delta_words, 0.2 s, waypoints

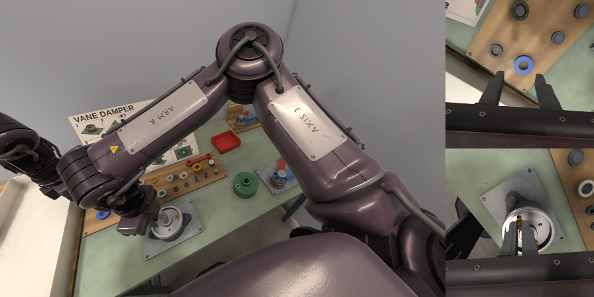R -207 470 147, 0 100 0, -3 0 100, 5. L -440 465 220, 1 100 0, 86 -1 -51, 45. Base. Camera 569, 0 72 69, 100 0 0

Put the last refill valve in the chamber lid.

R down 9 near 1 cw 1 close 5 L left 1 B499500500
